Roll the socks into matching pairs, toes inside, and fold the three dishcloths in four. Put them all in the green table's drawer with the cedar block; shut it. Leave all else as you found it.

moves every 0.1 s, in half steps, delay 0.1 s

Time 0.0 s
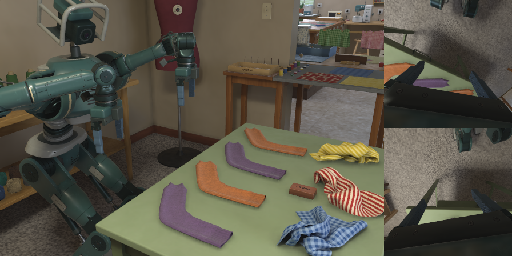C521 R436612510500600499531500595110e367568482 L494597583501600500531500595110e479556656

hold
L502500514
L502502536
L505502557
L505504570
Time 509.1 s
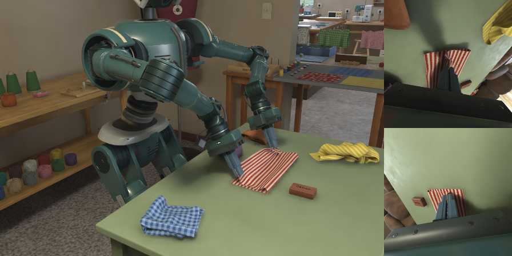C521 R534633498544585472429552547006e483549453 L570631545529582451569446451006e567570644

hold
hold
hold
hold
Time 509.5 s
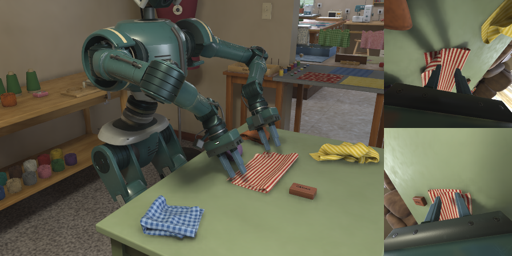C521 R533633498544585471429553546036e483549454 L570631545530581450568445451036e567570645

R500498500500502500500 L501498502
R489484498503506501500 L495484511504506502500
R477468498507510503504 L492468520508510502504
R473458499511512505500e475468483 L489458524509512503500
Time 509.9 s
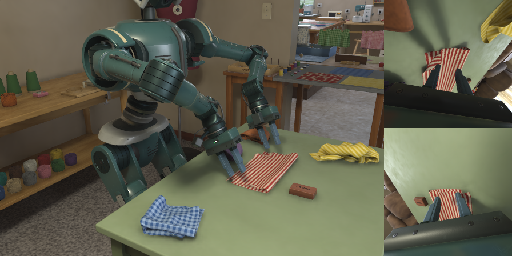C521 R531630498543586472430551550037e481547452 L569627547528583451567447448036e567568647

R477456501512512504504e478464488 L492456520511512502505
R486462504514518503500 L500460507515516504500
R493468507514524503500 L507464493518520505506
R501474509516526502500 L517468479521522506500
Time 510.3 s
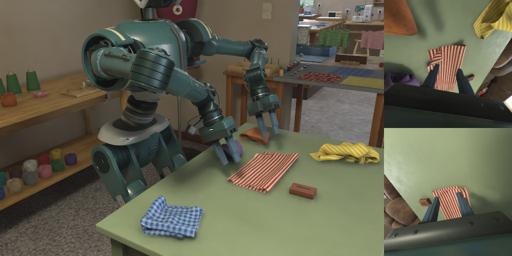C521 R528621499537589475437544564041e477542450 L569619549520588457561455435043e568562647

R504476514516526502503 L522468471521522506500
R505478516516526502500 L525470469521522506500
R505480516516526502500 L525474472521522506503
R505486511516526502500 L519480478521522506500e520480446
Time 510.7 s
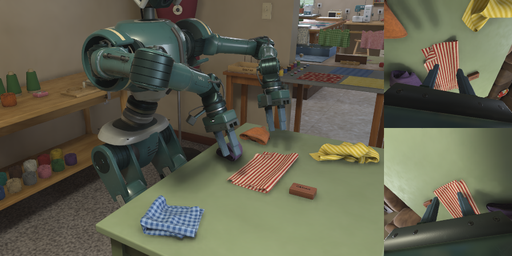C521 R529617502532592479450535579044e478541450 L574613543510594469551468420046e574559635

R503492508514524503500 L512488485518522505500e515482457
R502496503508516502500 L504494492511514502500
hold
hold
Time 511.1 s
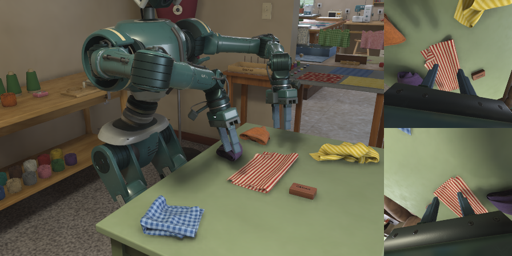C521 R529616503528594481460530587044e478542450 L575611541505597477543477413046e576556629

hold
R513512491503488508500 L509512499505488504500
R529522483507476514500 L518526498512476507497
R546530475509472518500 L526536495514472507500
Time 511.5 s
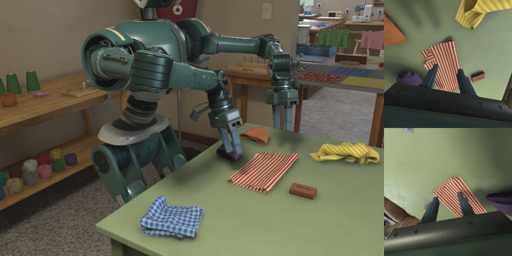C521 R532618501524596485451525584044e477543450 L577613541504598480551481416044e576557627

R554532469508470519500 L528540496514470507497
R557534467508470519500 L531542496514470507500
R558538464508470519500 L531546496514470507500
R552540466508472519500e533522521 L530546495514472507500
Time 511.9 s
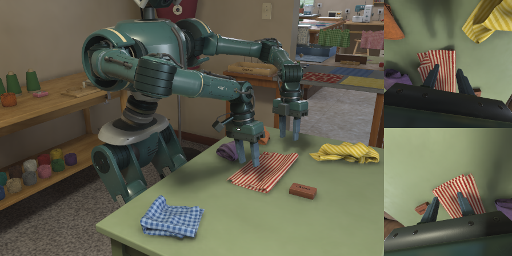C521 R543625494511599495432512572044e481547452 L583622540502600492569493428041e577560619

R548538471508472519500 L526544495514472507496
R535536477508470519500 L518540498514472507500
R523534485508472516500 L512536499514472507500
R511532491504482509500 L504534499508482504500
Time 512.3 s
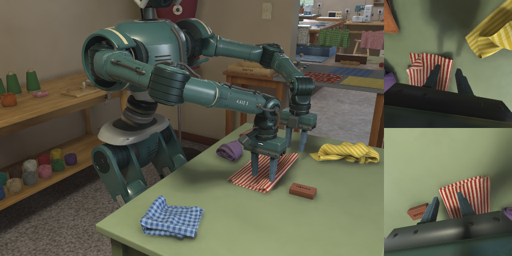C521 R551633489497600502418496557044e488553457 L587631539496600502582504443037e576564611

R505530497 L500532500
R502528499 L501530502
R502526499 L502526499
R502522499 L500522500
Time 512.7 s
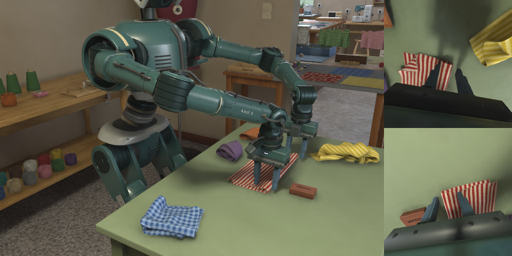C521 R551639489496600503416495555044e489557459 L588637539496600503584505445037e576567610

R502516499 L500514500
R502508499 L500506500
hold
hold
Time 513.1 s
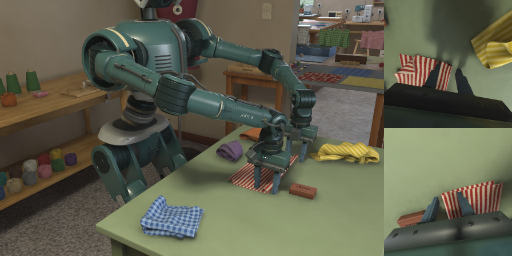C521 R551641489496600503416495555044e489558460 L587639540496600503584505445037e575568610

hold
R499502498500500500460 L500500500500500500463
R499502498500500500460
R500502500500500500460
R500502500500500500490
R500502500500500500490
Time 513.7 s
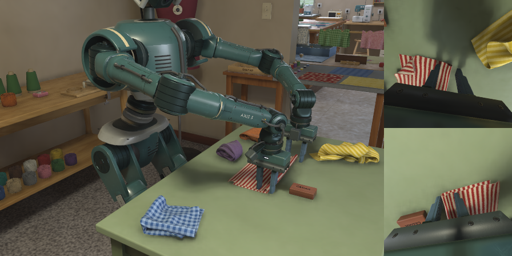C521 R552641489496600503416495555024e489558460 L587639540496600503584505445037e575568610

R497502499500500500490
R499502498500500500490
R500502500500500500492
R500504500500500500493
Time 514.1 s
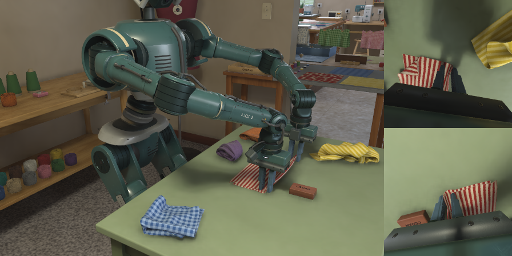C521 R552641489496600503416495555011e489558460 L587639540496600503584505445007e575568610

hold
hold
hold
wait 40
R492490503500500500500 L497486502
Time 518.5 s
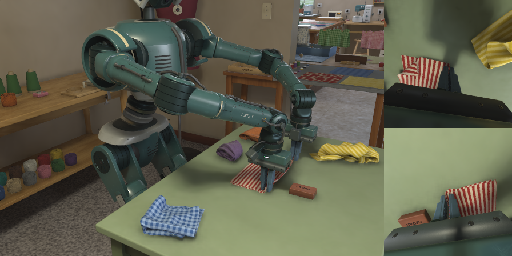C521 R552641489496600503416495554008e489558460 L587639540496600503584505445002e575568610

R488474508499500498500e493474490 L492470506498500497500
R485460510498500497500 L487454509497500495500
R484452513497500495495 L483450511
R484448513 L482448512498500497500
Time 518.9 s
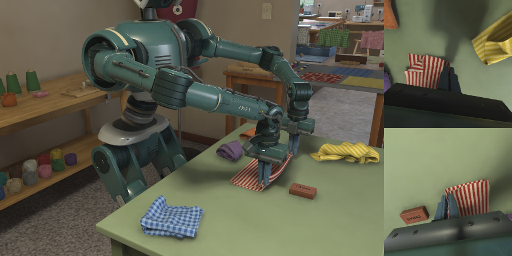C521 R549634491499600501416498554003e487552457 L585631541498600501584502445002e576564614

R481448515498500497500 L478448514498500497500e504470524
R473448518 L473446520
R465446523 L465444523
R457446529 L457444529
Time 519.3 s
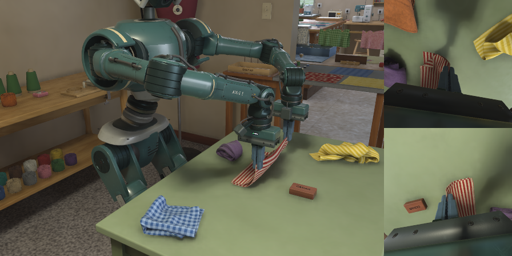C521 R544622494500600500416500555003e483545454 L579619545500600500584500445002e577559620

R452444532 L452444532
R449448531 L450446533
R453454531 L453454531502500499500
R465466523e488474496 L464464521
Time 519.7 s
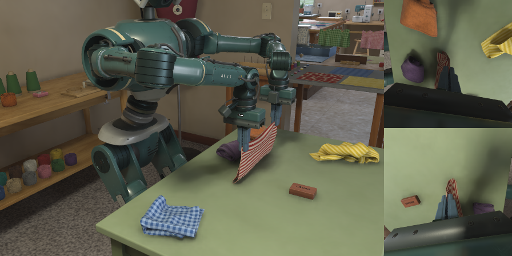C521 R534611501501600500416501555003e479539451 L569608552500600500584500445002e576554626

R477478515 L477478515
R488490508 L488490508
hold
R500500500
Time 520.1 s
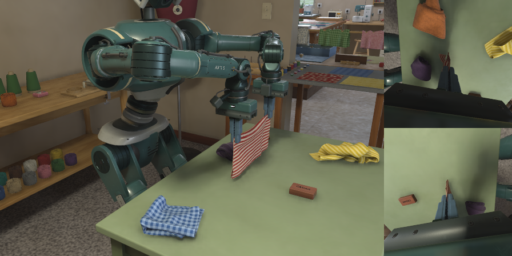C521 R531608503501600500416500555003e478537451 L565605554500600501584500445002e576553628

L500500500
hold
hold
hold
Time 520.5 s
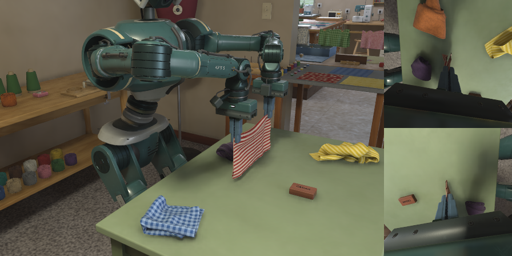C521 R531608503500600500416500555003e478537451 L565605554500600501584500445002e576553628

hold
hold
hold
hold
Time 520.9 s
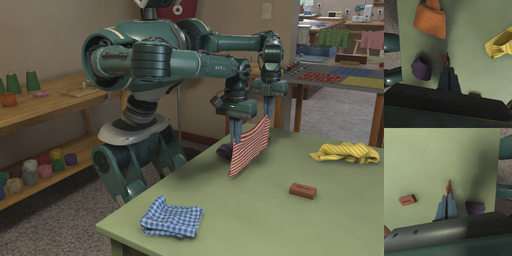C521 R531608503500600500416500555003e478537451 L565605554500600501584500445002e576553628

hold
hold
hold
hold
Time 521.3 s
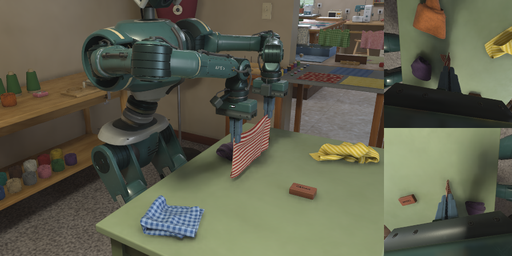C521 R531608503500600500416500555003e478537451 L565605554500600501584500445002e576553628

hold
hold
hold
hold
